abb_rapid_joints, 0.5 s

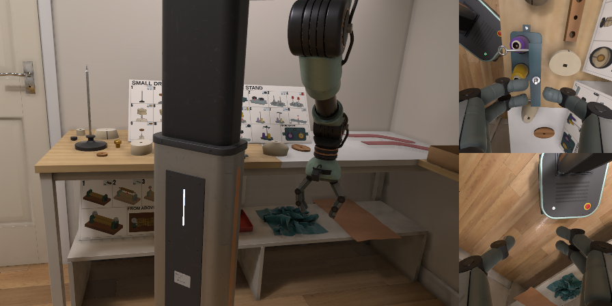R joints -43 2 97 2 -54 -90, 113 -246 767, 0 0 -100, 0 100 0, 59, tips 0 -39 145, 12 38 146, -12 38 146. L joints 8 -2 98 -2 -106 -140, 455 231 975, 0 1 -100, 76 65 1, 18, tips 0 18 130, 12 -17 130, -12 -17 130. Torso joints 914. Base. Camera -769 -399 1151, 87 42 -27, 45 -89 6
T_ROB_R: MoveAbsJ [-43.1,1.7,97.5,1.6,-54.5,-89.8], vmax, fine, tool0;
T_ROB_R: g_MoveTo 59.4;
T_ROB_R: Set_thumb [0.0,-38.9,145.4];
T_ROB_R: Set_index [11.5,37.6,146.4];
T_ROB_R: Set_middle [-11.5,37.6,146.4];
T_ROB_L: MoveAbsJ [7.8,-1.6,98.5,-2.3,-106.2,-139.8], vmax, fine, tool0;
T_ROB_L: g_MoveTo 18.0;
T_ROB_L: Set_thumb [0.0,18.1,129.6];
T_ROB_L: Set_index [11.5,-17.0,130.3];
T_ROB_L: Set_middle [-11.5,-17.0,130.2];
Set_torso [914.1];
Set_base [0.0,0.0,0.0];

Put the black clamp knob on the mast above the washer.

T_ROB_R: g_MoveTo 59.8;
T_ROB_R: Set_thumb [0.0,-39.2,145.5];
T_ROB_R: Set_index [11.5,37.9,146.4];
T_ROB_R: Set_middle [-11.5,37.9,146.4];
T_ROB_L: MoveAbsJ [8.1,-1.6,99.5,-2.2,-107.6,-139.9], vmax, fine, tool0;
T_ROB_L: g_MoveTo 20.3;
T_ROB_L: Set_thumb [0.0,20.1,132.7];
T_ROB_L: Set_index [11.5,-19.0,133.3];
T_ROB_L: Set_middle [-11.5,-19.0,133.2];
Set_base [0.2,0.0,0.0];
